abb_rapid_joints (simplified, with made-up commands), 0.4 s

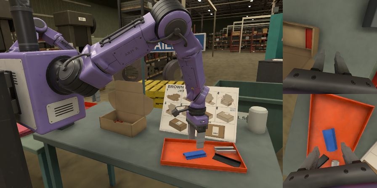R joints 147 50 -11 104 -42 -46 61, 424 -472 75, 0 0 -100, 69 73 0, 64. L joints 141 25 23 115 -31 -48 54, 456 178 153, 0 -10 -99, -3 99 -10, 30. Torso joints 833. Base. Camera -247 -694 476, 78 57 -27, 58 -81 -4
T_ROB_R: MoveAbsJ [146.6,49.6,-10.8,103.6,-42.4,-46.4,61.0], v10, fine, tool0;
T_ROB_R: g_MoveTo 63.8;
T_ROB_L: MoveAbsJ [141.0,24.8,22.8,114.6,-31.5,-47.7,53.7], v10, fine, tool0;
T_ROB_L: g_MoveTo 30.0;
Set_torso [832.6];
Set_base [0.0,0.0,0.0];

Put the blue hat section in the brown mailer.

T_ROB_R: MoveAbsJ [137.1,50.2,-6.5,100.0,-44.6,-41.8,59.9], v100, fine, tool0;
T_ROB_R: g_MoveTo 67.6;
T_ROB_L: MoveAbsJ [140.8,24.7,22.9,114.3,-31.4,-47.8,53.7], v10, fine, tool0;
